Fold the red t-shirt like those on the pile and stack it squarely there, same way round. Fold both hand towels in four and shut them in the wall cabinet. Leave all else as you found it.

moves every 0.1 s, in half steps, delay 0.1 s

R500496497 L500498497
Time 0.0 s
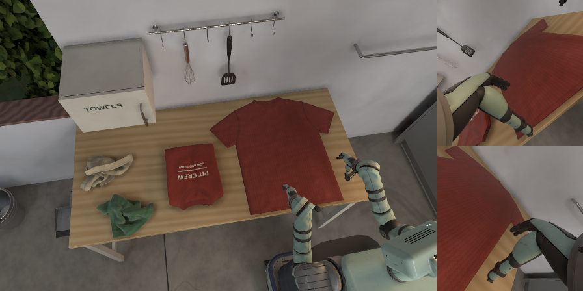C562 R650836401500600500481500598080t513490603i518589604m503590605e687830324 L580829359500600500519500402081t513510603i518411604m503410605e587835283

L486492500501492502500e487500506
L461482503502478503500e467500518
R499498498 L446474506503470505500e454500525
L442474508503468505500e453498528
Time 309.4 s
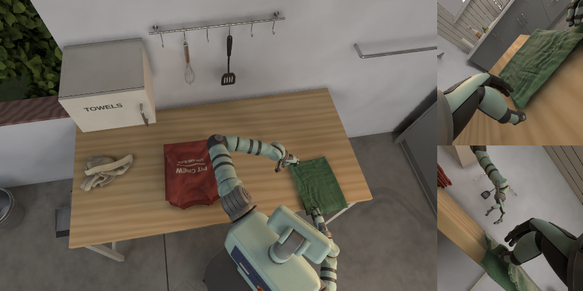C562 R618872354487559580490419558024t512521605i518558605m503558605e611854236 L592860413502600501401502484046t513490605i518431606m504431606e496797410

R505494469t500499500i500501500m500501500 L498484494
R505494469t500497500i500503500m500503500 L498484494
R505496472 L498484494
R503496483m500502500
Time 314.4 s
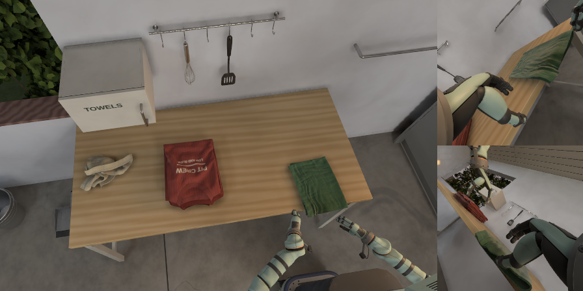C562 R650872341443563553454422544041t513513605i518566606m503566606e739853259 L591861340505594534482535408055t512494605i518426606m503427606e533823250

R519502513500528497500t500498500i500502500m500502500 L554512487527486496500
R517506515500528497500t500495500i500505500m500505500e462510466 L551518496525488497500e576568466
R517506515500528500500t500498500i500502500m500502500e452510463 L547526508524488500500m500499500e577558478
R517508515500528500500t500496500i500504500m500504500e456506468 L545530512524488500500
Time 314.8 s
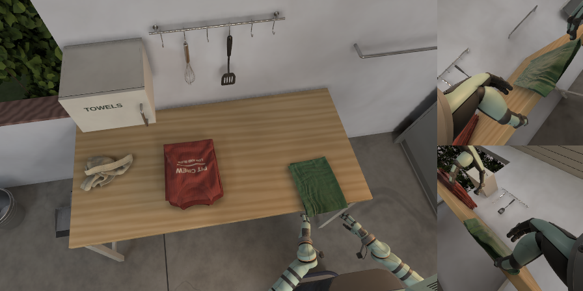C562 R655873345457564563463423553048t512509605i518570606m503570606e734854253 L602864339504585552493552415060t512497605i518425606m503425606e549841241

R516508516500526500500e465504481 L545530512523488501500i500499500
R516506516500526500500t500496500i500504500m500503500e474504494 L547528511523488501500
R516506516500526500500m500503500e481504501 L547528511523488501500t500501500m500499500
R516506516500526500500t500497500i500503500e483504507 L545530512523488501500
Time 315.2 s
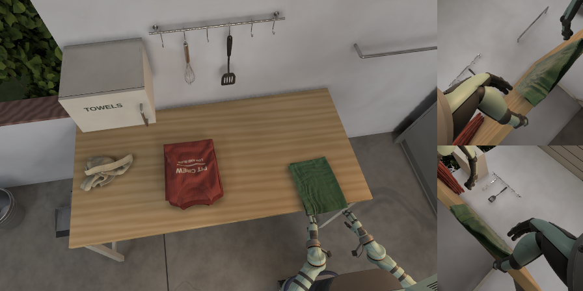C562 R660875349472564571477423560057t512505605i518574606m503574605e725856249 L614872343498574568501568426061t512497605i518424606m503424606e572853236

R515506514500526500500e484502509 L542528512523488501500
R508504509500516500500 L527514508516492501500
hold
hold
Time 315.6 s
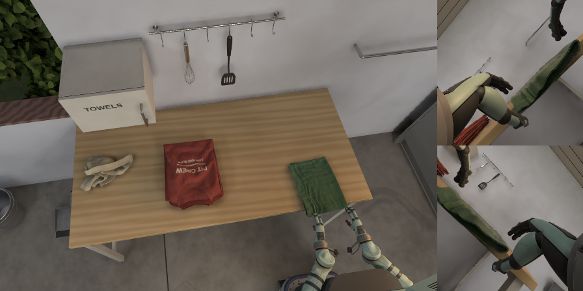C562 R663877352482564575486423563061t512503605i518577606m503576605e723856250 L621877345492564576506577436062t512498605i518424606m503423606e582856237

L499496498
R500496497
hold
L499498498
hold
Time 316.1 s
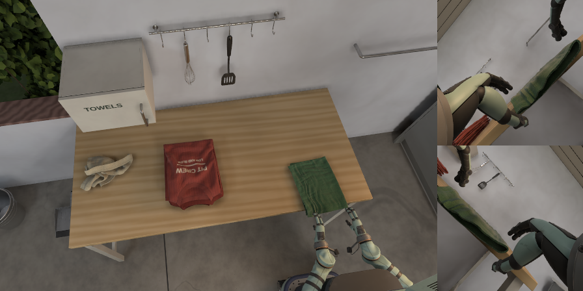C562 R663877352482564574486423563061t512502605i518577606m503576605e723856250 L621877345492564576506577436062t512498605i518424606m503423606e582856237

hold
hold
R494502516508502501500t500499500m500501500e506502530 L499506516507500500500i499499500
R491508533517502503500i500501500m500502500e509504559 L497514534516498501500t500501500m500499500
R491512540518502505500e503502564 L497516541518498502500
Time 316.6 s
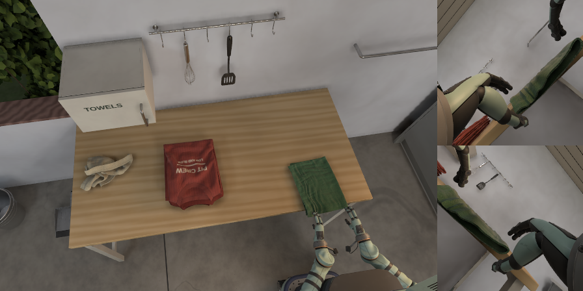C562 R662878354483561577487421559062t512502605i518577606m503576605e723856253 L620878347492561579506579439062t512498605i518423606m503423606e582856239

R490510538515502504500t500499500m501500500 L497516538517498503500i500498500
R492502530512500504500m501500500 L496508529513498501500i500500499
R494496523508500501500t501500500 L496498522508500501500
R497494519507500500500t501505500i500497500m500498500 L497494519506500501500t501494500i500502500m500502499
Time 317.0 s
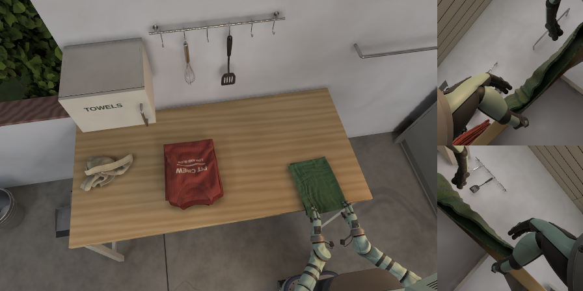C562 R660879362482552584489414550063t512501605i518577606m504577606e723856265 L619881356491552585506586449064t512499605i517423605m503423606e584856248

R497496519506500501500t501500500i500499500m500499500 L497496519506500501500t500499500i501500500m500501500
R496496522506500501500t500504500i500497500m500498500 L498498521506500501500t500496500i500504500m500502499
R498496521506500501500t500512500i500492500m500494499 L497496519506500501500t500499500i500503500m500502500
R498496511t500501500i500501500m499500500 L497494509t500496500
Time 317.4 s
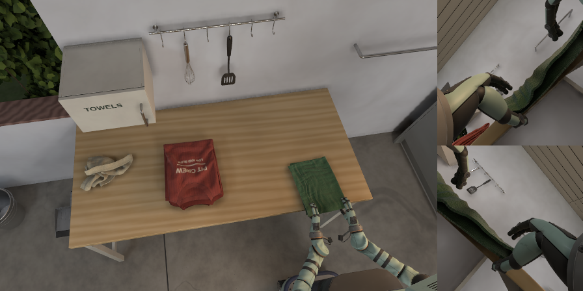C562 R659879368482547586490412546059t513504605i518575606m504576605e722856271 L619880361490548587505588452059t513496605i518425605m503424605e584855254

R500494500t500510500i500494500m500495500 L500492500t501486499i500508500m500505500
R501492494t500498499i500499499m500498500 L501490494t500497500i500503500
R501492494t500507499i500494499m500496499 L501490494t500495500i500506500
R499494496t500499500i500500499m500498500 L500492497t501484497i500513498m500509499
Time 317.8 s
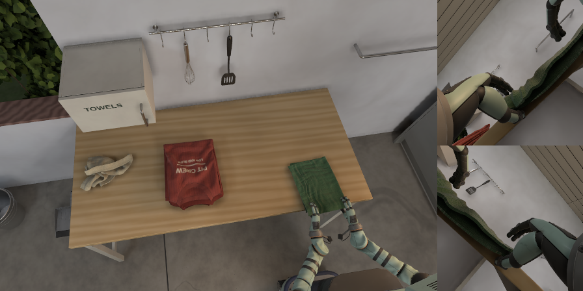C562 R659878368481547586490412546047t513511605i518570605m504571605e721856272 L619879361490547588505588453046t513488605i518431605m503429605e584855254

R500494497t500503500i500496500m500495500 L500492497t500498500i500504500m500504500
R500496497 Lm500502500
R502496496498500501500t500504499m500499500 L499494496499500498500t500498500i500502500m500502500
R501496494497500500500t501516497i500490499m500496499 L499496496497500500500t500501500i500501500m500501500
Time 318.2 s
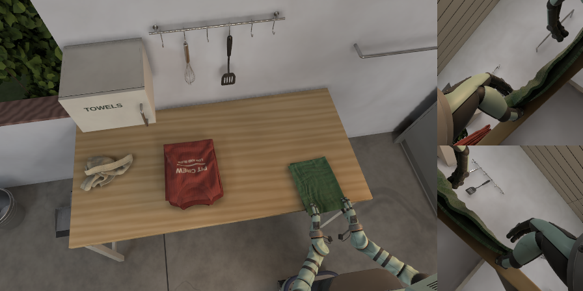C562 R659878368481547586490412546041t513513605i518566605m504567605e722856271 L619878361490547588505588453037t513484604i518436605m503433605e584855254

Rt500503500i500496500m500496500 L501496494t500497499i500502500
R500496497497500500500t500502500i500496500 Lt501486497i500509499m500505500
R500498497t499499502i500497501m500496501 L500496497497500500500t499497500i500504500m500504500
R500498497t499501500m500496500 L500496497m500504501
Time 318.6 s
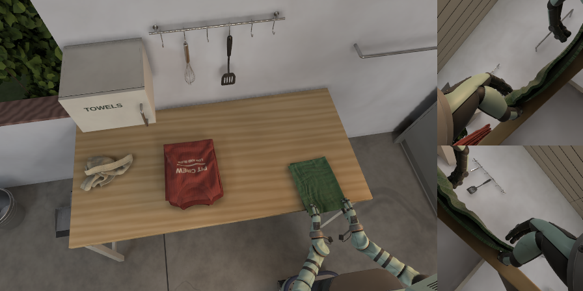C562 R659877367481549585490413548030t513519604i518561605m504563605e722856270 L619878360490549587505587452025t514477603i518442605m504437605e584855253

R502496496499500498500t500503500i500496500m500495500 Lt499501502i500502501m500504501
R502496496497500500500t500504500i500496500m500495500 L499496496497500500500m500504501
R501498494t500504500i500494500m500495500 L501496494t500497500i500504500m500505500
R501498494497500500500m500495500 L501498494t500496500i500504500m500506500
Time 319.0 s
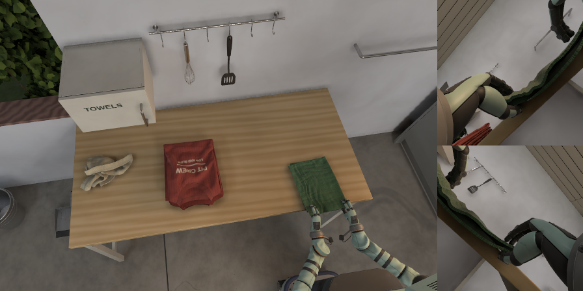C562 R659878367482550584489414549022t513522604i518556605m504558605e722856269 L619878360490551586505586450021t513477605i518445606m504442606e584855252

R501498494t500504500i500494500m500495500 L501498494497500500500t500495500i500506500m500506500
Rt500504500m500495500 Lm500506500
R499498496497500500500t500504500i500494500m500495500 Lt500495500i500506500m500506500
Rt500504500i500494500m500495500 L501498494497500500500t500494500i500506500m500506500
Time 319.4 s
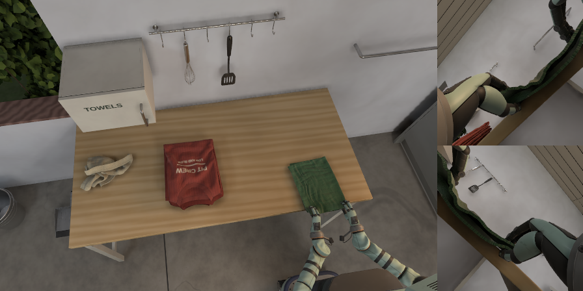C562 R660878366482552583489415551010t513527604i518549606m504551605e722856268 L619878359490552585506585448010t513472605i518450606m504449606e584855251

R502498496t500504500i500494500m500495500 Li500507500m500506500
Rt500505500i500493499m500495500 Lt500493499i500508499m500507499
R500498497t500505500i500493498m500494500 Lt500491499i500509498m500507499
Rt500506500i500492498m500494500 Lt500495499i500505499m500508499
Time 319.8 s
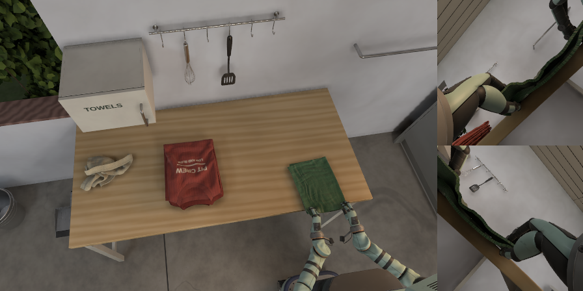C562 R660878365482552583489415551004t513528605i518545606m504547606e722856268 L619878359491553584506585447006t513472606i518454607m503453607e584856250

Rt500503499i499497499m500493499 Lm500508499
Rm500492499 Lt500486496i499509497m500506497
Rt501517494i498490496m500494496 Lt502471489i498518492m501510494
Rt503531487i498481491m501490494 Lt504459480i496526487m501514491
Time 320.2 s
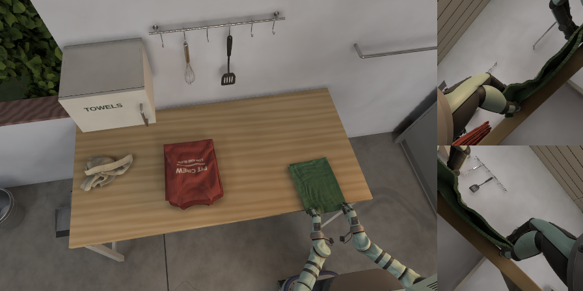C562 R660878365482552583489415551003t513528605i518544606m503543607e722856268 L619878359491553584506585447004t513472606i518455606m503455607e584856250

Rt505542477i497474485m501487490 Lt506456475i496528484m502516490
Rm501486491
hold
hold
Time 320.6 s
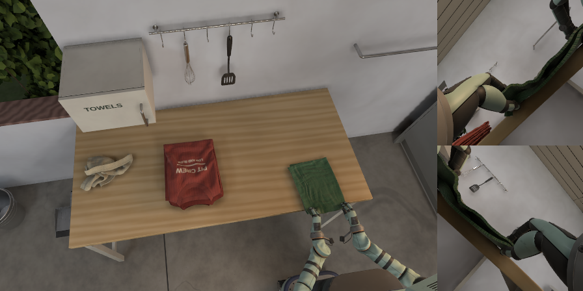C562 R660878365482552583489415551001t513531605i518544606m504544606e722856268 L619878359491553584506585448002t513470606i519455606m503456607e584856250

R499494498497500500500 L500496497m502515491
R500478497492502499500e501502487 L499480496492500499500
R503460493486502498500e505502482 L498460494484500499500
R503450491485500496500e509500484 L499448491482500498500e496500483
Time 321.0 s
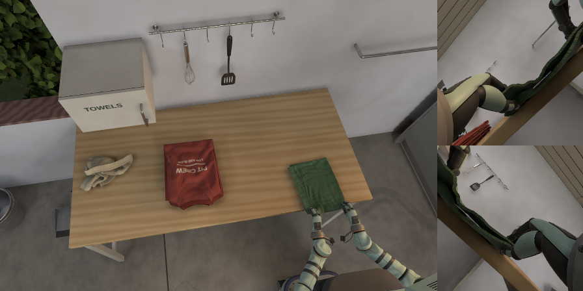C562 R660876365483556581489417555001t513531605i518544606m504544606e722856266 L619876358491557582506582444001t513469606i519455606m503456607e584856249

R502448489484500494500e512498496 L500448490482500498500e487496495
R502450486482500495500e520496508 L502450486483500500500e491498497
R502452482483500497500e524496513 L505452482484500499500e497500495
R503456481483500497500e518496512 L503454481483500497500
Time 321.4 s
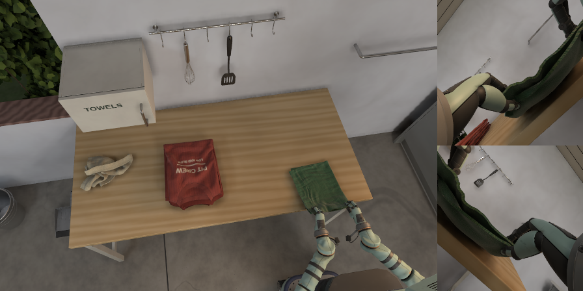C562 R660865362485567573486426566001t513531605i518544606m504544606e725856265 L619865356492567574507574433001t513470606i519455606m503456607e582856247

R502456479482500495500 L502456479482500498500
R502454479482500495500 L504456478482500498500
R502456479481500497500 L504456478482500498500
R503464473483498497500 L504462475482500498500
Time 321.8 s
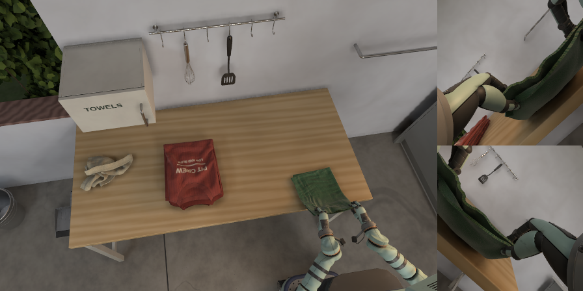C562 R661855357487578561484437576001t513531605i518544606m504544606e726856267 L620855350493578562508563422001t513470606i519455606m503456606e583856246

R504470471485498496500 L505470472484500499500e503500508
R505472472485500496500e496500505 L507474471486500498500e492498513
R505474472486502498500e501498516 L504474471484500499500e493498515
R504474471486502498500e501498516 L504474471484500499500e499498516
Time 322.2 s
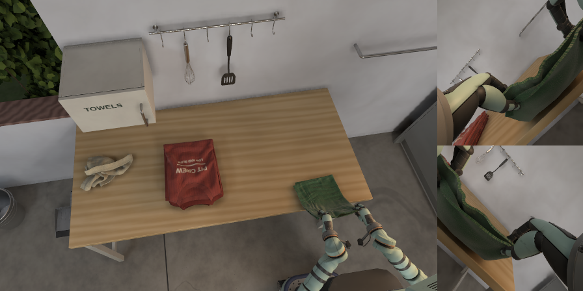C562 R662850351489585552482447583001t513531605i518544606m504544606e726856268 L621850344494585552509553416001t513470606i519456606m503456606e583856248

R505476472486500498500e496498515 L506476474487500499500e503500515
R505484482491500497500e497500509 L505484482492500499500e504500509
L500492493e503500505
R499496498 Le502500503
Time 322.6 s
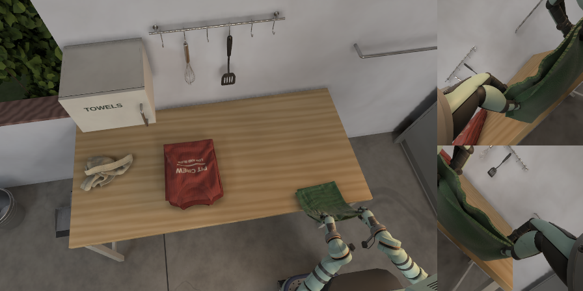C562 R663847347490588546481453586001t513530605i518543606m504544606e725856270 L622847340495588547509547412001t513470606i519456606m503457606e583856250

hold
hold
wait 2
L500498497498500501500
L500498500
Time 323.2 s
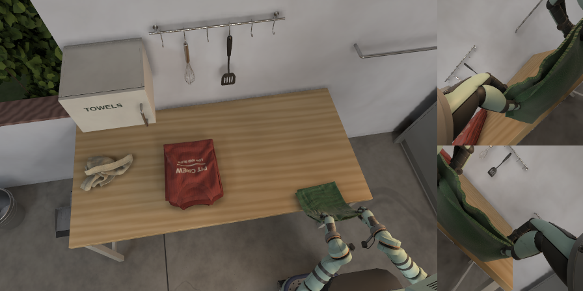C562 R663847347491588546481453586001t513530605i518543606m504544606e725856270 L621847340495588547509547412001t513470606i519456606m503457606e584856250

R496494512494498499500e497494524 L496492512494498499500e499496523
R492488530489498498500e491490553 L494488526489498498500e499490547
R490486541486498498500e486486568 L491486536486498498500e499488559
R490486541485496496500e486482571 L490486538484496499500e502486562
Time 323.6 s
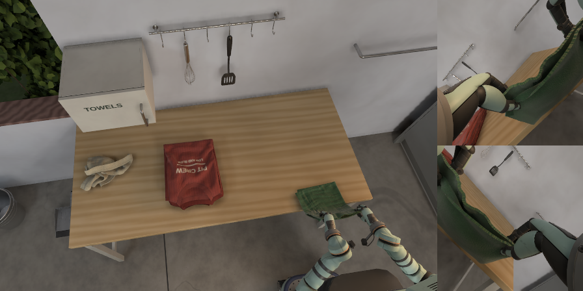C562 R662846350491590543480456588001t513530605i518543606m504544606e724855276 L621846343495590543510543410001t513470606i519456606m503457606e584855255

R490484541485496496500e480482563 L491484536484496499500e502484562
R490482538486498498500e480480558 L491482533484498499500e499480559
R489494537485498496500e488476557 L490494534484498499500e493478553
R487508538483496497500e491476550 L488508535483496497500e486478546
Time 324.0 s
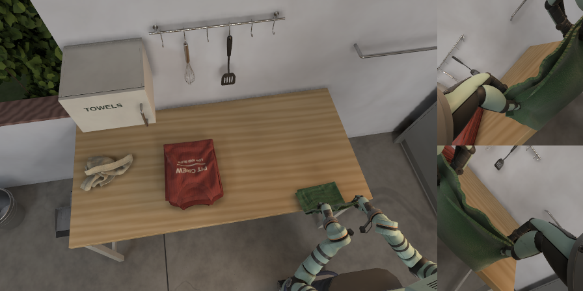C562 R659843361493595530477469592000t513530605i518543606m504544606e719849293 L618843352495595530513530406001t513470606i519456606m503457606e583850272

R487514541483496497500e485480542 L488516535483496497500e482476544
R487516541482496495500e488476545 L488518535483496497500e481474543
R486516539484496494500e497468551 L488518535483496497500e490478538
R487516538484498494500e496468547 L490516534482498495500
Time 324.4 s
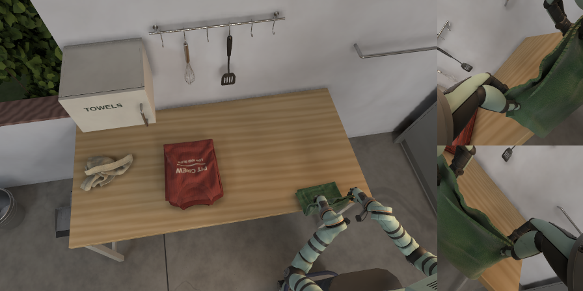C562 R656848369495599517473483595000t513530605i518543606m504544606e717843303 L616848360497598517517518403001t513470606i519456606m503457606e580845281

R491520536485498496500 L491520528483498497500
R490524531485498496500 L493524525484498499500
R491526528485496496500 L492526523486496498500
R491526528488496496500 L492528523485496496500
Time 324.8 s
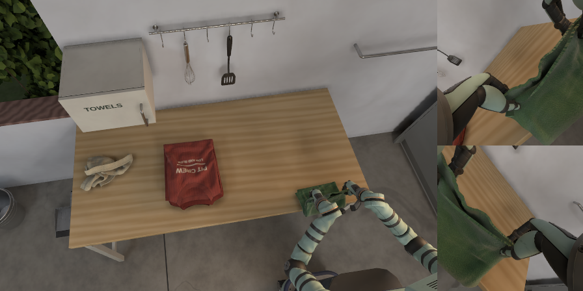C562 R654853377499600504471496596000t513530605i518543606m504543606e714838310 L614853367499600504519504402001t513470606i519456606m503457606e582842286

R491526528488498496500 L492528523485498496500
R491526528488498496500 L493528522486498498500e493480525
R493524522488496496500 L494524519489498498500e490480524
R493522515491498497500e494476523 L495522513491498497500e495486518
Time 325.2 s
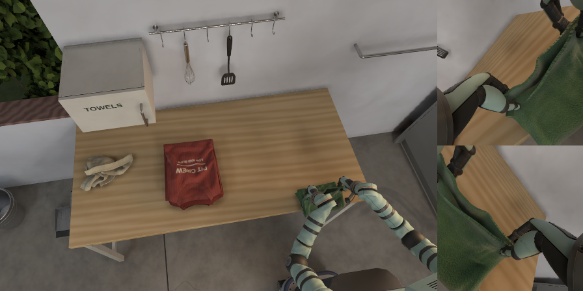C562 R652860384502600494469507595000t513530605i518543606m504543605e710834315 L612860372501600493521493402001t513470606i519456606m503457606e582838291

R495520511493498497500e499476523 L497520509492498499500e498488514
R498518511492498499500e495476521 L497518509492498499500e496486515
R496518512492498499500e488478518 L497520509492498499500e497486517
R496520512493498497500t505539477 L497520509493498497500
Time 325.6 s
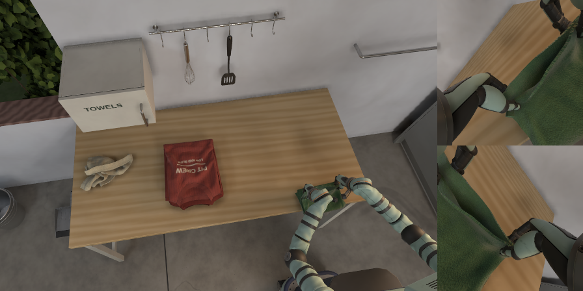C562 R651865386505599487468514594000t513530605i518543606m504543605e709829320 L611866374503599486522486404001t513470606i519456606m503457606e581835294

R497512507494500499500 L497512507496500498500
R498502501497500500500 L498502501497500500500
R500496497
hold
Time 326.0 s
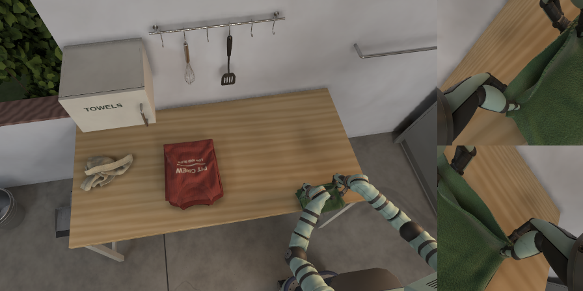C562 R650868388506598483468517593000t513530605i518543606m504543605e707828321 L611869376504598483522482404001t513470606i519456606m503457606e582835295

hold
hold
R500502500 L500502500
R500506500 L500506500
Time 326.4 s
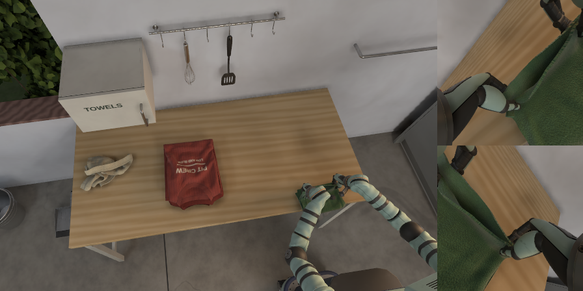C562 R650868388506598484468517593000t513530605i518543606m504543605e707828321 L611868376504598483523482404001t513470606i519456606m503457606e582835295

R499508498 L500508500
R499508498i497475486 L498508501t505458476i496527485
R498502501t503531485i498482491m500491495 L498502501502500499500t504467484i497520490m501509494
R498498504503500500500t501516494i499493497m500498498 L500498503503500500500t501482493i498509496m501503497
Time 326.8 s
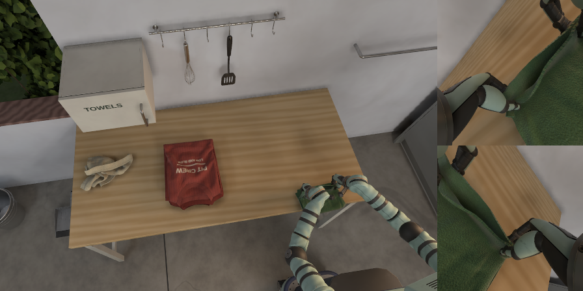C562 R650871388506598484467517593000t513530605i518543606m504543605e707828321 L611871377504598483523482404001t513470606i518457606m503457606e582835295

R498496504t500499499i500509501m499507500 L498496504t500499498i499494499m500494499
R500496503503500500500t500503499i500503499m500503500 L498496504t500495498i500499499m500499499
R500494503t500497499i500508499m500508500 L500496503503500500500t500500498i500495498m500495499
R500496503t499499500i500503499m500503500 L500494503t500499499i500498499
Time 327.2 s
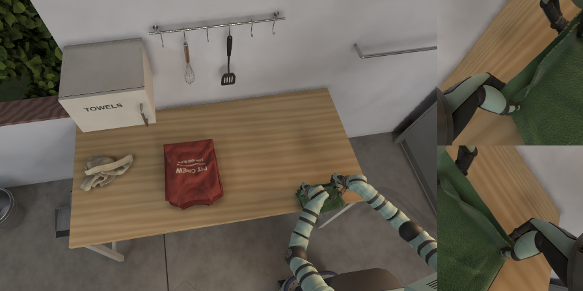C562 R650870390505599485467516593005t513530605i518548606m503548605e706827321 L610871378503599484523483404006t513471605i518452606m504452606e582834296

R498496504503500500500t499493499i500509498m500508499 L498494504503500500500t500505498i500492498m500491499
R498496504t500497500i500503500m500502500 L499496506t500503499i500496499m500495500
R500494503501500502500t500492500i500506500m500506500 L499496506503500500500t500509499i500491499m500493500
R501494504501500502500t500496500i500502501m500503500 L500496503t500506501i500496501m500497501
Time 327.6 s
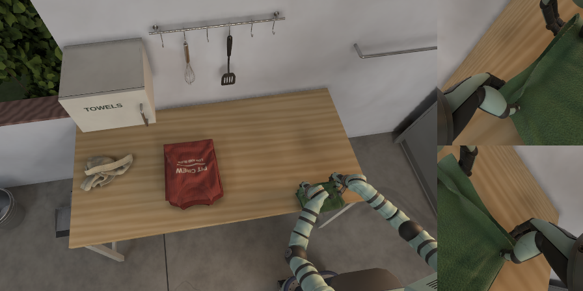C562 R649870391505599487467514593016t512526604i518555605m504554605e706827321 L610870379503599486523486404016t513474603i518446604m504445605e581833296

R499496506503500500500t500491500i500507500m500508500 L500496503503500500500t500510501i500492501m500492500
R498496504503500500500t500498500i500502500m500502500 L498496504t500504501i500497501m500496500
R500494503503500500500t500493500i500506500m500506500 L498496504t500508501i500493501m500492500
R500496503503500500500t500498500i500502500m500502500 L500496503503500500500t500502500i500499500m500498500
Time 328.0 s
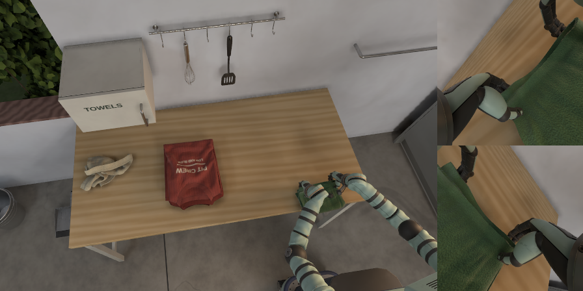C562 R649870393504599488467513594028t512519604i518560605m503560605e705826322 L609870381503599487523487403031t512482604i518439605m504439605e581833297

R498496504t500492500i500507500m500508500 L500494503t500507500i500494500m500494500
R498496504501500502500t500498500i500502500m500502500 L498494504503500500500t500501500i500499500m500499500
R498494504504500502500t500493500i500507500m500506500 L499496506t500506500i500494500m500494500
R500496503t500493500i500507500m500507500 L501496504t500506500i500494500m500494500
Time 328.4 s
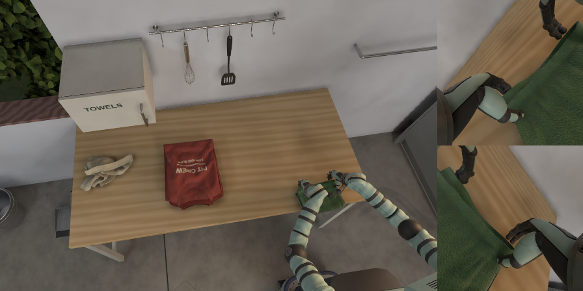C562 R648870394504599489467512594038t512514604i518565605m503565605e705825322 L609870382503599489523489403040t512487605i518434605m504434605e581833297

L500496500501500502500
Rm500504500
R500496497 L500496497
hold
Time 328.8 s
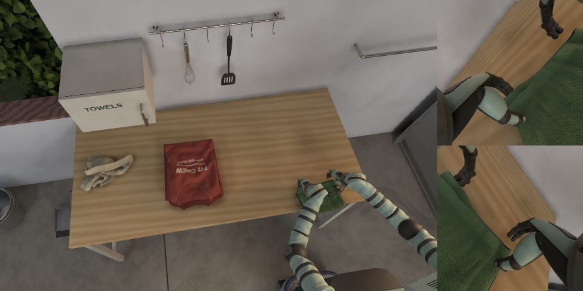C562 R648870395504599490467510594051t512507604i518571605m503572605e705825322 L609870383502599489523489403052t512493605i518429605m503428605e581832297

hold
hold
R500496497
R499496496
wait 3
R501482502 L500482503
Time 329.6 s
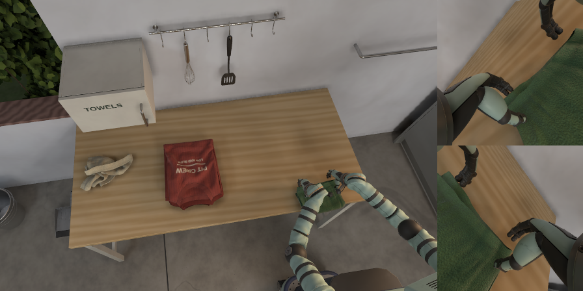C562 R648870394504599490467510594052t512507604i518571605m503572605e705825322 L609870383502599489523489403052t512493605i518429605m503428605e581832297

R499466506 L499468506
R499462506 L499462506
R501462504 L499460506503500500500
R513454494 L500450503511502502500
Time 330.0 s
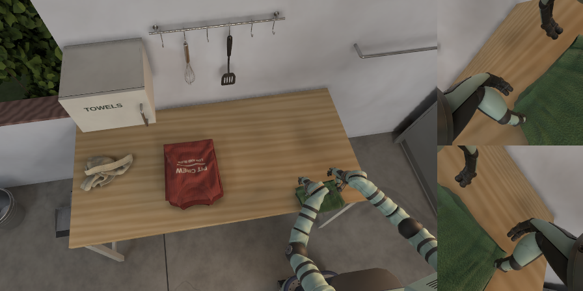C562 R648865396503599490467510594052t512507604i518571605m503572605e704823323 L609865384502599489523489403052t512493605i518429605m503428605e582831299

R522446480 L500442497519506503500
R528444473 L502438496522506504500
R529444472 L502436496523506506500
R531446474 L499438496523506506500e477496494
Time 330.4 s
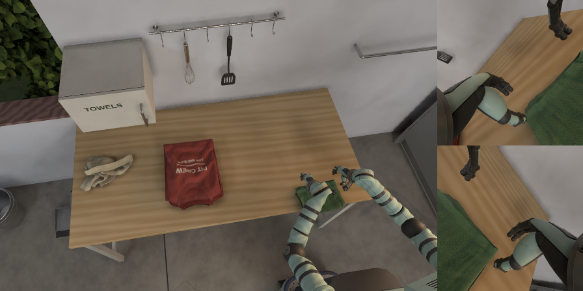C562 R652853392503600491467510594052t512507604i518571605m503572605e710825323 L609852385499600504519504402052t512493605i518429605m503428605e578831298

R527448476 L501442494524504503500
R527464476503502500500 L499446496523496494500
R526484477506502501500 L499454496520488484500t501500500m500501500
R527492479508504501500 L501458494520484479500
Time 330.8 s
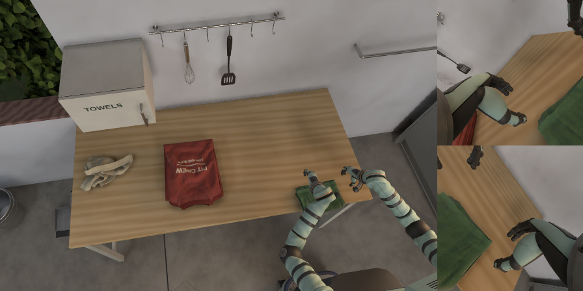C562 R658844387503600493468508594052t512507604i518572605m503572605e715827321 L609840385501598521520521404052t512493605i518429605m503428605e575832295

R528492478508504501500e533516484 L503460493520484479500t500499500i500501500
R526492477508502501500 L503458493521484481500
R527494479508502501500 L501460494521484481500t500500499
R527492479509504503500 L501460494520484479500t500499500
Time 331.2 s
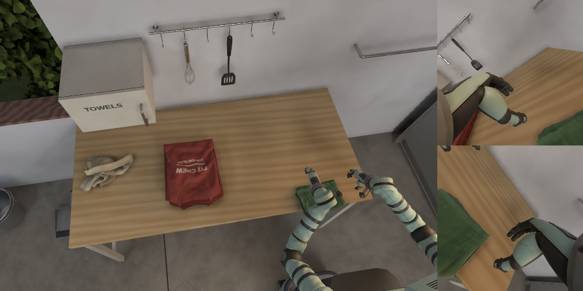C562 R664843383501600500470501595052t512507604i518572605m503572605e722831317 L609831384512592537536530412051t513492605i518429605m503429605e577835293

R527492479509504503500 L501460494520484479500i500501500
R526494477508502501500 L501460494521484481500e508508494
R527494479508502501500 L503460493521484481500m500501500e509508496
R525492480508504501500 L503460493520484479500e517508496
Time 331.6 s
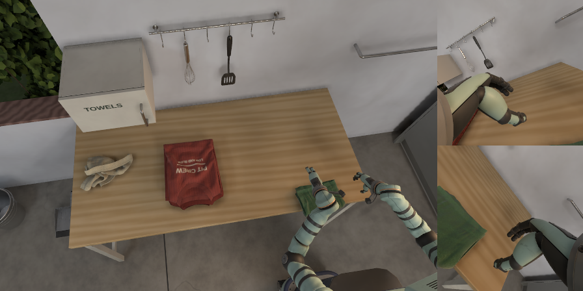C562 R670842379499600507472493596052t512507604i518572605m503572605e729835312 L610822384521583552551536422050t513492605i518430605m503429605e579838291

R525492480508504501500 L501460494520482479500i500501500e517508496
R527494479508504501500 L501460494521482481500e507502500
R526494477509504503500 L502462496521484481500e500498503
R524492478509502503500 L502460496520484479500t500499500e504498502
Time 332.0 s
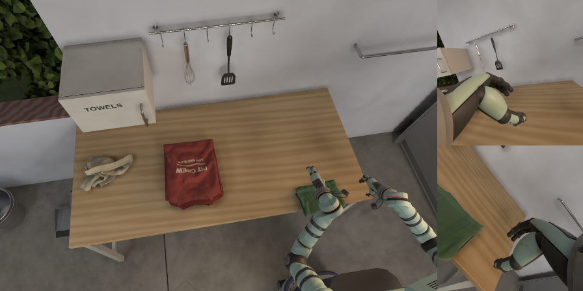C562 R675841375498599513475487596052t512507604i518572605m503572605e733837308 L610815384525572565565537434049t513492605i518431605m504430605e582839291

R525492480508502501500 L503460493520484479500t500500499e505498504
R527494479508504501500 L503462493521484481500t500499500m500501500e500496507
R527494479508504501500 L501462494521484481500m500501500e500492510
R524492478508502501500 L502460496520484479500e501490512
